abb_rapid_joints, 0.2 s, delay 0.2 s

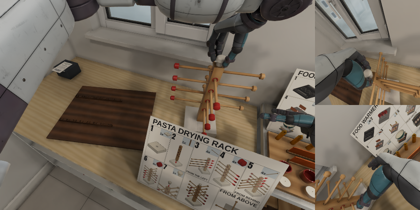R joints 70 81 -69 127 31 -32 151, 655 -281 236, 45 81 -38, 67 -58 -46, 119, tips 22 -13 152, 30 130 154, 6 130 155. L joints 124 17 -93 100 69 -107 120, 719 -54 394, 2 -2 -100, -74 -67 0, 28, tips 21 -35 153, 34 -84 155, 9 -82 155. Torso joints 484. Base. Head 17 48. Camera 189 23 686, 64 19 -74, 29 -96 0
T_ROB_R: MoveAbsJ [69.5,81.2,-68.6,126.6,31.1,-31.7,151.3], vmax, fine, tool0;
T_ROB_R: g_MoveTo 119.0;
T_ROB_R: Set_thumb [21.7,-13.4,151.6];
T_ROB_R: Set_index [29.8,129.7,153.5];
T_ROB_R: Set_middle [6.0,130.1,154.7];
T_ROB_L: MoveAbsJ [124.1,17.4,-93.5,99.6,68.7,-107.0,119.7], vmax, fine, tool0;
T_ROB_L: g_MoveTo 27.9;
T_ROB_L: Set_thumb [21.2,-34.6,153.4];
T_ROB_L: Set_index [33.6,-84.1,154.9];
T_ROB_L: Set_middle [9.2,-81.6,154.8];
Set_torso [484.1];
Set_base [0.0,0.0,0.0];
Set_head [16.7,47.8];

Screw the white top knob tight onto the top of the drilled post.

T_ROB_R: MoveAbsJ [69.6,81.2,-68.6,126.6,31.2,-31.8,151.3], vmax, fine, tool0;
T_ROB_R: g_MoveTo 118.4;
T_ROB_R: Set_thumb [22.0,-13.5,151.7];
T_ROB_R: Set_index [29.7,129.9,153.8];
T_ROB_R: Set_middle [6.1,129.7,154.5];
T_ROB_L: MoveAbsJ [129.1,12.5,-100.1,93.4,79.2,-110.1,134.6], vmax, fine, tool0;
T_ROB_L: g_MoveTo 9.7;
T_ROB_L: Set_thumb [23.7,-50.5,148.9];
T_ROB_L: Set_index [32.7,-74.3,152.9];
T_ROB_L: Set_middle [8.3,-73.5,152.3];
Set_base [0.1,0.0,0.0];
